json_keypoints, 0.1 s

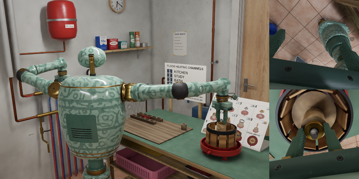R 107 -750 196, 0 -1 -100, -71 -71 0, 37. L 361 376 295, 0 0 -100, 0 -100 0, 110. Base. Camera -1399 -614 714, 95 23 -21, 23 -97 -3
{"right": {"points": [107.2, -749.1, 316.4, 127.6, -729.8, 196.3, 87.1, -770.0, 196.5]}, "left": {"points": [360.6, 375.9, 415.4, 360.6, 310.9, 295.4, 360.4, 440.9, 295.4]}, "base": [0.0, 0.0, 0.000]}

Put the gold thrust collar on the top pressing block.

{"right": {"points": [107.4, -749.1, 312.0, 124.3, -733.4, 191.9, 90.9, -766.6, 192.1]}, "left": {"points": [361.0, 376.1, 415.2, 361.0, 311.1, 295.2, 360.9, 441.1, 295.2]}, "base": [-0.1, 0.1, 0.000]}
